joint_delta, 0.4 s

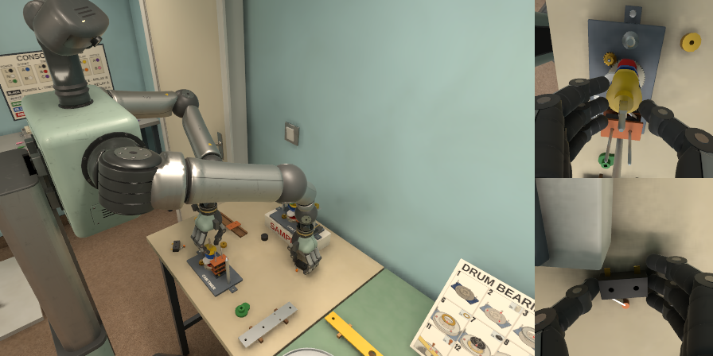R joints 76 17 -124 56 -50 8 -143, 598 -199 19, 0 0 -100, 16 -99 0, 48, tips 0 -34 145, 23 31 147, 0 31 147, -23 31 147. L joints 83 7 -118 109 -65 -13 11, 337 8 112, -5 1 -100, 100 2 -5, 31, tips 0 25 144, 23 -23 146, 0 -23 147, -23 -23 146. Torso joints 939. Base. Camera -56 -811 939, 53 66 -53, 78 -62 0

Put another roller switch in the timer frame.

R500501500501500499501484t500507498i500497499m500497499r500498499 L524506521527479519522501t500501500i500499500m500500500r500500500 B500500500
